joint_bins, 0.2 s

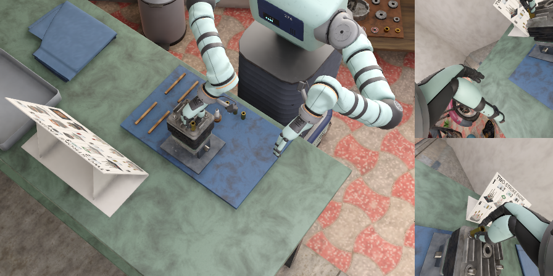R joints 129 18 -97 50 -124 104 -125, 639 35 244, 1 0 -100, 87 -50 1, 2, tips 12 29 105, 14 51 105, 5 38 58. L joints 71 73 -15 103 118 -121 70, 540 307 286, 0 0 -100, -98 18 0, 81, tips 13 7 104, 17 -86 105, 3 -86 105. Torso joints 178. Base. Camera 1276 623 1719, -37 -31 -87, -62 79 -2

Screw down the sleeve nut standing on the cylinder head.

128 128 128 128 128 128 128 11 127 118 130 127 138 130 128 128 128 128 128 128 128 128 128 128 254 128 128 128 128 128 128 128 128 128 128 128 128 128
